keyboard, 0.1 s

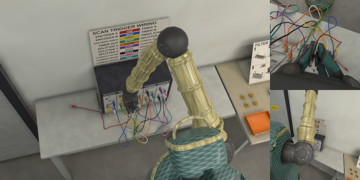R 20 1552 754, 1 100 2, -97 1 -25, 11. Base. Camera 1729, 3 87 49, 100 -3 0

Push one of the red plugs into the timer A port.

> a1 f5 w3 x11
